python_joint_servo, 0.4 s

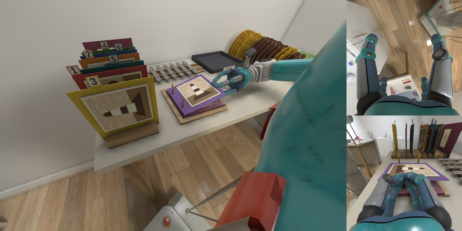R joints -20 48 4 82 140 -81 24, 277 -408 28, 38 92 -9, 63 -33 -70, 1, tips 0 -7 123, 8 0 124, 0 8 122, -8 0 122. L joints 81 105 -58 110 -67 103 -62, 343 467 347, 0 1 -100, 0 -100 -1, 126, tips 0 73 123, 73 0 123, 0 -73 123, -73 0 123. Torso joints 475. Base. Head -45 46. Camera 133 -57 247, 49 -49 -72, -71 -71 0
right.servo_j([-0.350, 0.839, 0.068, 1.439, 2.445, -1.417, 0.411])
right.gripper.move(0.001)
right.move_thumb(0.000, -0.007, 0.123)
right.move_index(0.008, 0.000, 0.124)
right.move_middle(0.000, 0.008, 0.122)
right.move_ring(-0.008, 0.000, 0.122)
left.servo_j([1.407, 1.829, -1.019, 1.912, -1.173, 1.799, -1.083])
left.gripper.move(0.126)
left.move_thumb(0.000, 0.073, 0.123)
left.move_index(0.073, 0.000, 0.123)
left.move_middle(0.000, -0.073, 0.123)
left.move_ring(-0.073, 0.000, 0.123)
torso.move(0.475)
base.move(0.000, 0.000, 0.000)
head.move(-0.786, 0.801)

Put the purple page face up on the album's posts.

right.servo_j([-0.355, 0.844, 0.067, 1.450, 2.434, -1.403, 0.413])
right.gripper.move(0.000)
right.move_thumb(0.000, 0.019, 0.101)
right.move_index(-0.028, 0.000, 0.088)
right.move_middle(0.000, -0.027, 0.089)
right.move_ring(0.026, 0.000, 0.089)
head.move(-0.784, 0.801)
